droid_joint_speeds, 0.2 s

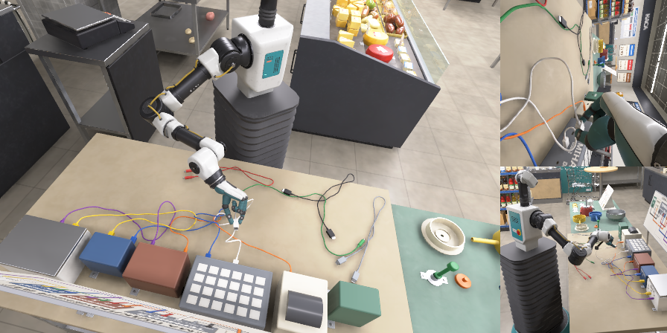R joints -6 62 117 57 -39 -55, 502 -399 118, 64 -31 -71, 44 90 0, 4, tips 15 33 124, 15 60 126, 7 45 63, -10 43 56, -22 41 51. Torso joints 328. Base. Camera 884 -637 910, -53 38 -75, 52 85 7

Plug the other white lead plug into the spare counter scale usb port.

[0.00, 0.00, 0.00, 0.00, 0.00, 0.00, 1.00, 0.000, 0.000, 0.000, 0.000, 0.000, 0.000, 0.000, 0.000, 0.000, 0.000, 0.000, 0.000, 0.000, 0.000, 0.000, 0.000, -0.129, -0.151, -0.16]
